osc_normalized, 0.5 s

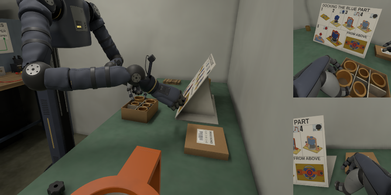R 620 -222 111, 21 64 -74, 95 -31 0, 22, tips 16 21 124, 15 73 125, 6 43 74, -10 41 65, -22 39 59. L 432 -60 68, 37 -55 -75, -83 -56 0, 33, tips 14 -14 124, 14 -79 125, 6 -45 63, -10 -43 56, -22 -42 51. Base. Camera 620 -928 385, -16 93 -34, 99 17 -1

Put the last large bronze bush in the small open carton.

[0.000, 0.000, 0.000, 0.000, 0.000, 0.000, 0.52, 0.000, 0.000, 0.000, 0.000, 0.000, 0.000, 0.000, 0.000, 0.000, 0.000, 0.000, 0.000, 0.000, 0.000, 0.000, 0.000, 0.000, 0.000, 0.000, 0.000, 0.000, 0.25, -0.012, 0.082, 0.006, -0.011, -0.086, 0.007, 0.000, 0.006, 0.013, 0.001, 0.008, 0.014, -0.002, 0.007, 0.005, 0.000, 0.000, 0.000]
